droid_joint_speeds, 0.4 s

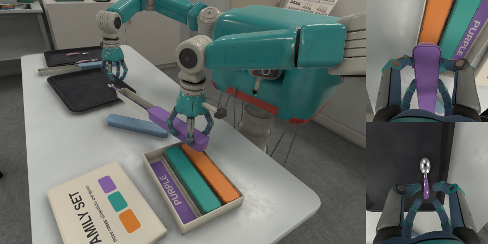R joints 65 99 -67 111 98 -77 -101, 402 -470 65, 1 0 -100, -64 77 -1, 34, tips 0 -24 123, 24 0 123, 0 24 123, -24 0 123. L joints 110 29 -92 85 -71 75 119, 466 16 92, -1 0 -100, 71 71 -1, 56, tips 0 34 122, 35 0 122, 0 -35 123, -35 0 122. Torso joints 299. Base. Camera 825 326 455, -60 -56 -57, -71 70 6

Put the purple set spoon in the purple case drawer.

[-0.01, -0.14, -0.22, 0.01, -0.15, 0.21, 0.00, 0.72, 0.000, 0.000, 0.000, 0.000, 0.000, 0.000, 0.000, 0.000, 0.000, 0.000, 0.000, 0.000, -0.01, 0.00, 0.00, 0.00, 0.00, -0.01, 0.00, 0.67, 0.000, 0.000, 0.000, 0.000, 0.000, 0.000, 0.000, 0.000, 0.000, 0.000, 0.000, 0.000, 0.004, 0.000, 0.000, 0.000]
